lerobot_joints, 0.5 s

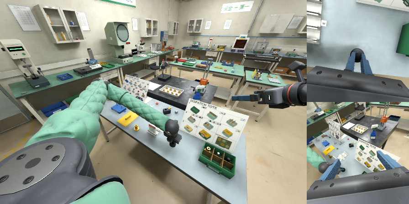R joints 50 29 -26 132 -121 90 17, 672 -60 526, 56 63 -54, 76 -65 4, 110. L joints 82 54 -112 131 -131 70 84, 580 193 100, 29 -2 -96, -7 -100 0, 17. Torso joints 781. Base. Camera 135 53 757, 67 47 -57, 57 -82 0
{"right_j1.pos": 50.4, "right_j2.pos": 29.0, "right_j3.pos": -25.5, "right_j4.pos": 132.4, "right_j5.pos": -120.9, "right_j6.pos": 89.6, "right_j7.pos": 16.7, "right_grip.pos": 100, "left_j1.pos": 82.1, "left_j2.pos": 53.8, "left_j3.pos": -112.1, "left_j4.pos": 131.4, "left_j5.pos": -131.5, "left_j6.pos": 69.5, "left_j7.pos": 84.0, "left_grip.pos": 15, "t1.pos": 780.7, "forward.pos": 0.0, "left.pos": 0.0, "turn_left.pos": 0.0}

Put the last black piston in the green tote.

{"right_j1.pos": 50.4, "right_j2.pos": 29.0, "right_j3.pos": -25.6, "right_j4.pos": 132.3, "right_j5.pos": -120.9, "right_j6.pos": 89.6, "right_j7.pos": 16.7, "right_grip.pos": 100, "left_j1.pos": 83.9, "left_j2.pos": 41.8, "left_j3.pos": -108.0, "left_j4.pos": 127.9, "left_j5.pos": -125.5, "left_j6.pos": 74.7, "left_j7.pos": 89.0, "left_grip.pos": 0, "t1.pos": 780.7, "forward.pos": 0.0, "left.pos": 0.0, "turn_left.pos": 0.0}
